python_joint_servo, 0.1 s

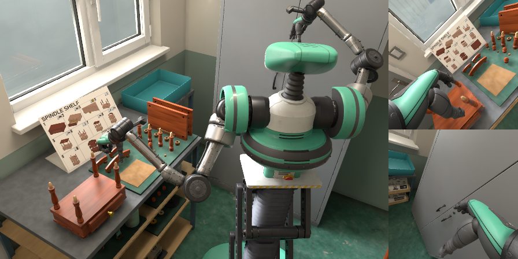R joints 113 37 -74 79 -103 94 -140, 556 -169 571, 0 0 -100, 100 0 0, 96, tips 15 -12 123, 21 106 124, 4 106 125, -13 107 122, -28 104 102. L joints -41 17 95 116 65 -88 -14, 46 652 272, 5 0 -100, -73 -68 -3, 67, tips 15 -6 126, 23 -91 128, 6 -86 127, -10 -39 85, -20 -36 69. Torso joints 366. Base. Camera -993 400 1112, 82 -5 -57, -4 -100 3
right.servo_j([1.972, 0.644, -1.287, 1.384, -1.800, 1.645, -2.439])
right.gripper.move(0.096)
right.move_thumb(0.015, -0.012, 0.123)
right.move_index(0.021, 0.106, 0.124)
right.move_middle(0.004, 0.106, 0.125)
right.move_ring(-0.013, 0.107, 0.122)
right.move_little(-0.028, 0.104, 0.102)
left.servo_j([-0.714, 0.303, 1.665, 2.031, 1.130, -1.528, -0.238])
left.gripper.move(0.067)
left.move_thumb(0.015, -0.006, 0.126)
left.move_index(0.023, -0.091, 0.128)
left.move_middle(0.006, -0.086, 0.127)
left.move_ring(-0.010, -0.039, 0.085)
left.move_little(-0.020, -0.036, 0.069)
torso.move(0.366)
base.move(0.000, 0.000, 0.000)

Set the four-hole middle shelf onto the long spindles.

left.gripper.move(0.096)
left.move_thumb(0.015, 0.012, 0.123)
left.move_index(0.021, -0.105, 0.124)
left.move_middle(0.004, -0.106, 0.125)
left.move_ring(-0.012, -0.101, 0.122)
left.move_little(-0.028, -0.089, 0.107)
base.move(0.000, 0.000, -0.001)
